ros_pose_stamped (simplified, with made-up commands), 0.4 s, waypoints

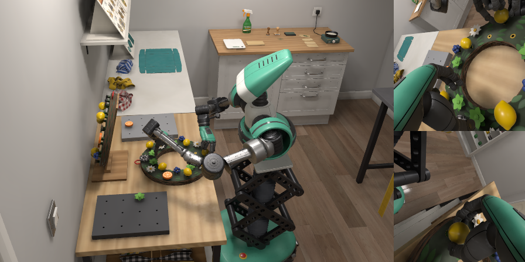R 300 -31 60, 25 12 -96, -42 91 1, 31, tips 14 23 124, 23 68 125, 7 70 125, -10 43 56, -22 42 51. L 539 15 132, 16 -10 -98, 55 83 0, 62, tips 15 -8 124, 24 -86 125, 7 -85 125, -10 -40 66, -22 -39 60. Base. Camera 583 1560 1271, -12 -82 -56, -99 13 2
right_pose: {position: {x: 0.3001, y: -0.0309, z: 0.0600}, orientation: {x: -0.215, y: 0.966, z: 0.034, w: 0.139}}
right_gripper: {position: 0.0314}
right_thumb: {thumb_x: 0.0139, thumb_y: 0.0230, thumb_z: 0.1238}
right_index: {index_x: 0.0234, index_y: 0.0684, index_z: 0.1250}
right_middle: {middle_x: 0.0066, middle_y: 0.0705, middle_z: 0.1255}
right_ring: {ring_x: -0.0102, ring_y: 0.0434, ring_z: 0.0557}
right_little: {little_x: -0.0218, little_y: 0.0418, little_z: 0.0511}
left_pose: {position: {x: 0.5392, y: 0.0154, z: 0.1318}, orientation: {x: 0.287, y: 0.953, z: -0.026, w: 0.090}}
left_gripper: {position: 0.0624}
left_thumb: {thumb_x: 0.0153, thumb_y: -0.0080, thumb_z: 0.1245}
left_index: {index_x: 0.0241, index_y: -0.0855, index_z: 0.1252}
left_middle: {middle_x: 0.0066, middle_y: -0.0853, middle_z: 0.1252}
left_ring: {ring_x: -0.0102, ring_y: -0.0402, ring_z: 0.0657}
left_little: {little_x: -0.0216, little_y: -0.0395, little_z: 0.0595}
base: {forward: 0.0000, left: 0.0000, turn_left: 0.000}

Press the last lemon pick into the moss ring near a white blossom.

right_pose: {position: {x: 0.3005, y: -0.0309, z: 0.0672}, orientation: {x: -0.215, y: 0.966, z: 0.033, w: 0.138}}
right_gripper: {position: 0.0359}
right_thumb: {thumb_x: 0.0144, thumb_y: 0.0199, thumb_z: 0.1239}
right_index: {index_x: 0.0235, index_y: 0.0714, index_z: 0.1255}
right_middle: {middle_x: 0.0066, middle_y: 0.0717, middle_z: 0.1255}
right_ring: {ring_x: -0.0104, ring_y: 0.0428, ring_z: 0.0558}
right_little: {little_x: -0.0212, little_y: 0.0409, little_z: 0.0516}
left_pose: {position: {x: 0.5394, y: 0.0152, z: 0.1317}, orientation: {x: 0.287, y: 0.953, z: -0.026, w: 0.089}}
left_gripper: {position: 0.0620}
left_thumb: {thumb_x: 0.0154, thumb_y: -0.0081, thumb_z: 0.1245}
left_index: {index_x: 0.0240, index_y: -0.0857, index_z: 0.1252}
left_middle: {middle_x: 0.0065, middle_y: -0.0855, middle_z: 0.1252}
left_ring: {ring_x: -0.0103, ring_y: -0.0402, ring_z: 0.0653}
left_little: {little_x: -0.0210, little_y: -0.0396, little_z: 0.0590}
